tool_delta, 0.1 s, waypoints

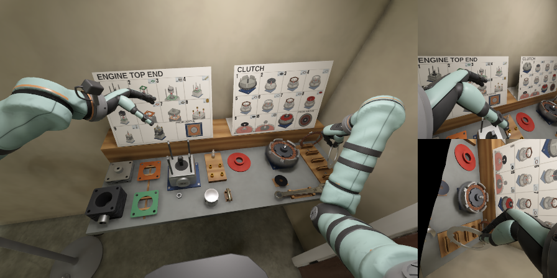R 442 410 378, 52 86 0, -48 29 83, 0, tips 13 36 104, 15 45 106, 5 38 53. L -153 251 355, 76 62 17, 18 4 -98, 81, tips 13 10 103, 18 -89 104, 3 -89 105. Base. Camera 1447, 1 71 70, 100 -1 0

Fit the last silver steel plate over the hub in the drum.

R504512490503494483500t501512496i500488495m500500500 L501501500500500500500 B500500500
